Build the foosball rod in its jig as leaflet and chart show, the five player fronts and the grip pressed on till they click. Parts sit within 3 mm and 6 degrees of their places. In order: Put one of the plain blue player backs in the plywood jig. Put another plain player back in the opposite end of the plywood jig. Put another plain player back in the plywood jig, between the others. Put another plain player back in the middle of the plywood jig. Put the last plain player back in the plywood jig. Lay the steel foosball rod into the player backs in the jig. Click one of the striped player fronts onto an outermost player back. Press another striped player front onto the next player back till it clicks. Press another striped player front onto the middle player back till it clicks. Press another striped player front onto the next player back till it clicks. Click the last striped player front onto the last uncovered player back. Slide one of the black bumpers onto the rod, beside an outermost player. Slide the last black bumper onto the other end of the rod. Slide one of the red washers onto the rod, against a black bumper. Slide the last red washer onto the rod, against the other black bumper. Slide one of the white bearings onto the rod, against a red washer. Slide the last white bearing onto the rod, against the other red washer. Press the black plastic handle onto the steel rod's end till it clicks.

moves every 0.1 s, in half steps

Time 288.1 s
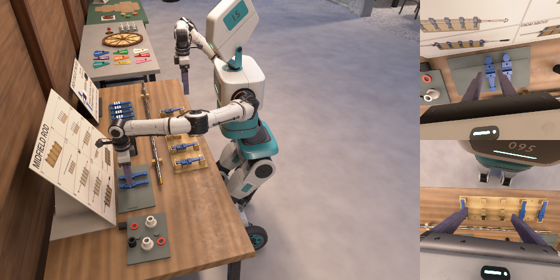C535 R464678625500600500514500401128e462624699 L407729511500600501475499597044e482658512

hold
hold
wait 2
L500512500
L499524502
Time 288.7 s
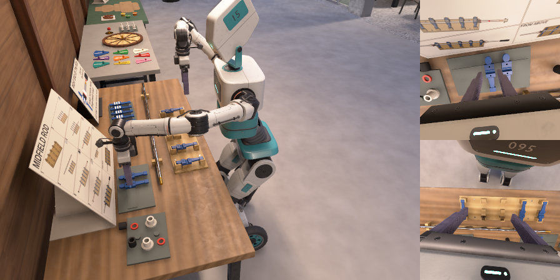C535 R464678625500600500514500401128e462624699 L407730511500600500475500597044e482659511

L500530500498500499500
L498530499
L500524500
L500518500
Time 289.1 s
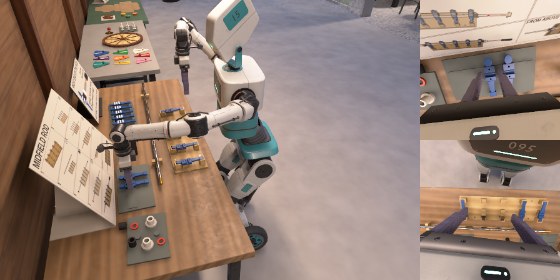C535 R464678625500600500514500401128e462624699 L407736511501600500475501597044e481661512

L500510500
L500504500
L500502500
hold
